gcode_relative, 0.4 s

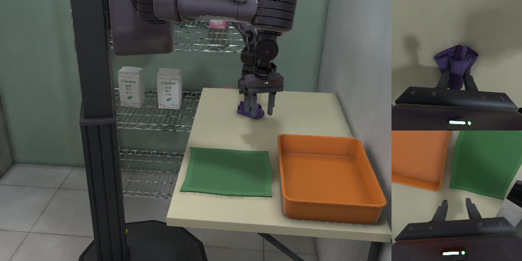R 401 -134 932, 0 0 -100, -100 -3 0, 44. L 455 176 806, 0 0 -100, -60 -80 0, 32. Base. Camera -33 -1386 1531, 16 88 -45, 98 -17 0

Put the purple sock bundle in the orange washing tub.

T2 G91 G1 X-0.1 Y-0.6 Z-0.3 A-0.1 B0.0 C0.0 S18.7
